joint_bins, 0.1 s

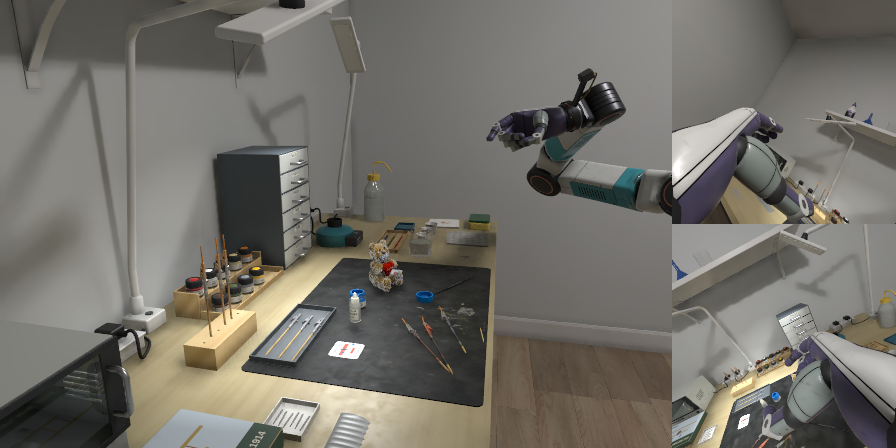R joints 30 88 38 141 59 -99 132, 460 -375 337, 88 22 -42, 26 -96 5, 39, tips 15 8 118, 15 87 119, 6 36 87, -9 32 78, -19 32 71. L joints 65 17 -9 136 29 -76 85, 562 70 353, 50 -86 -11, -81 -41 -41, 93, tips 15 10 122, 21 -103 119, 4 -105 123, -13 -106 119, -28 -101 98. Torso joints 154. Camera 1250 389 440, -44 -86 -25, -89 46 -3

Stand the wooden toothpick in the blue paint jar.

120 134 119 127 125 138 128 73 129 131 126 129 125 127 128 128 128 128 128 128 128 128 128 128 128 128 128 128 128 128 255 128 128 128 128 128 128 128 128 128 128 128 128 128 128 128 128
